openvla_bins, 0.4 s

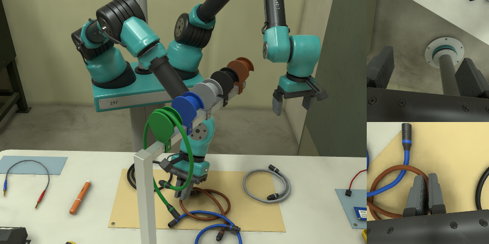R -2 195 1000, -23 95 20, -85 -29 44, 7. L 337 -46 1136, -1 83 56, -96 14 -23, 94. Camera 758, 1 -83 -56

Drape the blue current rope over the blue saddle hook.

138 101 172 129 134 132 0 128 128 128 128 128 128 255
